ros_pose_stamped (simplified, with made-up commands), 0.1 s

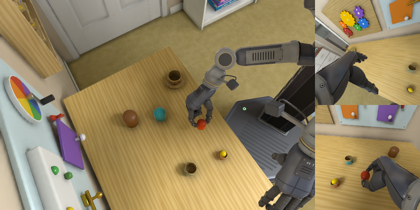R 357 -281 78, 32 44 -84, 81 -59 0, 17, tips 15 25 124, 15 68 125, 7 44 64, -10 43 57, -22 41 52. L 462 -47 289, 3 -7 -100, -97 -25 -1, 96, tips 15 12 123, 21 -106 124, 4 -106 125, -13 -107 122, -28 -104 102. Camera 659 -184 898, -30 -29 -91, -60 80 -6
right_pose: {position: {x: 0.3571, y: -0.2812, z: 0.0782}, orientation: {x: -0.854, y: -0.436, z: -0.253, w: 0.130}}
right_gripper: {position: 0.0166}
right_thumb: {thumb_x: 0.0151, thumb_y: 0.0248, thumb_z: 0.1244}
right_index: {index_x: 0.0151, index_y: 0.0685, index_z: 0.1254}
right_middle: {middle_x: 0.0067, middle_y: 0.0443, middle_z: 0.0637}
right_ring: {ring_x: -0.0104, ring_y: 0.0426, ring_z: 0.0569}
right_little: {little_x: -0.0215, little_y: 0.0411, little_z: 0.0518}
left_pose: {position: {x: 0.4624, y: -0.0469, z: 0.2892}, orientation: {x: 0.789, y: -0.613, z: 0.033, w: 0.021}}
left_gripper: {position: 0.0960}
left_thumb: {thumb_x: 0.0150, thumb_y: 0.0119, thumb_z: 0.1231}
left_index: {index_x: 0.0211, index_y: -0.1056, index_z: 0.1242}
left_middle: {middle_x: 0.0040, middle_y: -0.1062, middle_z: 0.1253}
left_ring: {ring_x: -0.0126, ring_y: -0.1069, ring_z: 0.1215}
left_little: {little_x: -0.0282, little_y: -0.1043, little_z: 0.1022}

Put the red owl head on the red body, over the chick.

right_pose: {position: {x: 0.3627, y: -0.2367, z: 0.0756}, orientation: {x: -0.839, y: -0.462, z: -0.252, w: 0.137}}
right_gripper: {position: 0.0016}
right_thumb: {thumb_x: 0.0158, thumb_y: 0.0311, thumb_z: 0.1233}
right_index: {index_x: 0.0159, index_y: 0.0623, index_z: 0.1243}
right_middle: {middle_x: 0.0067, middle_y: 0.0444, middle_z: 0.0636}
right_ring: {ring_x: -0.0106, ring_y: 0.0429, ring_z: 0.0567}
right_little: {little_x: -0.0211, little_y: 0.0411, little_z: 0.0518}
left_pose: {position: {x: 0.4625, y: -0.0467, z: 0.2891}, orientation: {x: 0.789, y: -0.613, z: 0.034, w: 0.021}}
